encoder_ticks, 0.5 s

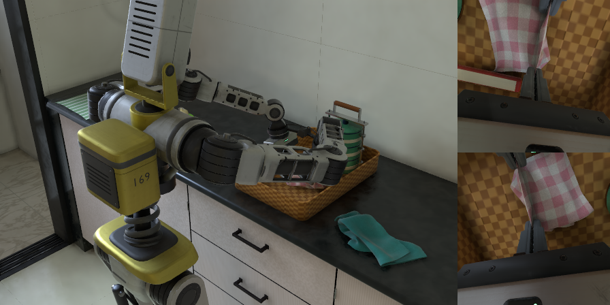R joints 70 21 -80 60 84 -74 -54, 558 -99 47, 1 24 -97, 100 1 1, 3. L joints 84 7 -110 54 106 -58 -47, 556 4 46, 5 -24 -97, -100 -1 -5, 2. Torso joints 479. Base. Camera -643 -962 962, 61 63 -48, 71 -70 -2
2847,2287,1139,2728,3000,1205,1428,3,3003,2127,799,2666,3251,1392,1517,2,479,0,0,2048

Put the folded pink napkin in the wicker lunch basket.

2823,2322,1129,2804,2986,1217,1472,0,3003,2140,773,2711,3273,1400,1540,0,478,0,0,2048
